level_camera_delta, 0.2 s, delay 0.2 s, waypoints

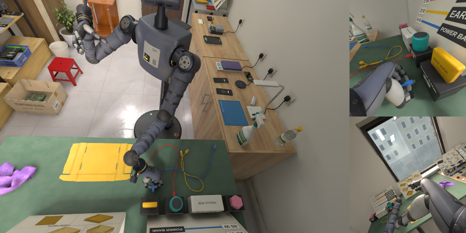R -314 432 676, 74 36 -57, -56 -14 -81, 96, tips 15 -12 123, 21 106 124, 4 106 125, -13 107 122, -28 104 102. L 3 890 168, 3 89 -45, -100 0 -8, 2, tips 18 -34 107, 19 -57 108, 7 -44 63, -10 -42 56, -22 -42 51. Base. Camera 917, 10 81 58, 99 -13 0

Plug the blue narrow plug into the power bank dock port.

R500500500 L487494493500503500498t500491495i502510495m500500501r500499499l500500499 B500500500
